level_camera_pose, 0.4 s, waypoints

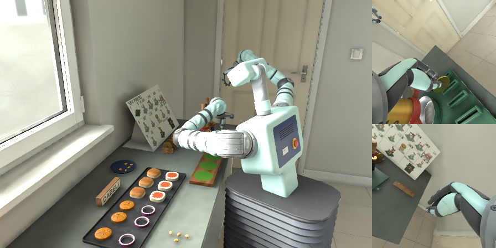R 263 442 1842, 0 100 0, -91 0 42, 5, tips 12 31 105, 18 48 105, 3 48 105. L 211 644 1597, 1 100 5, -26 6 -96, 0, tips 14 -34 105, 18 -45 105, 2 -43 106. Base. Camera 1531, 0 36 93, 100 -1 0
R566611711500600500409500542005t500500500i500500500m500500500 L553661649501600505474506404000t500500500i500500500m500500500 B500500500

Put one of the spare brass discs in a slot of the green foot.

Rm500501500 L553662650502600506474506404000t501486495i498508496m501506497
